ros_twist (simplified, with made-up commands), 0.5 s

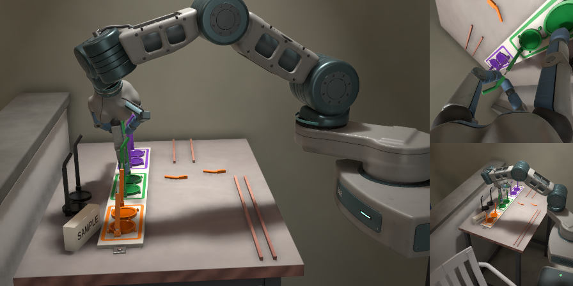R 580 -327 125, -19 -61 -77, 98 -16 -11, 5, tips 0 -12 158, 117 0 145, 0 12 157, -116 0 145. Base. Camera 658 936 494, -22 -93 -31, -97 23 0

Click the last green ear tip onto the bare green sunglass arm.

twist: {linear: {x: -0.001, y: 0.001, z: -0.011}, angular: {x: 0.00, y: 0.00, z: 0.00}}
gripper: {position: 0.000}
thumb: {thumb_x: 0.000, thumb_y: 0.000, thumb_z: 0.000}
index: {index_x: 0.000, index_y: 0.000, index_z: 0.000}
middle: {middle_x: 0.000, middle_y: 0.000, middle_z: 0.000}
ring: {ring_x: 0.000, ring_y: 0.000, ring_z: 0.000}
cmd_vel: {linear: {x: 0.000, y: 0.000}, angular: {z: 0.000}}
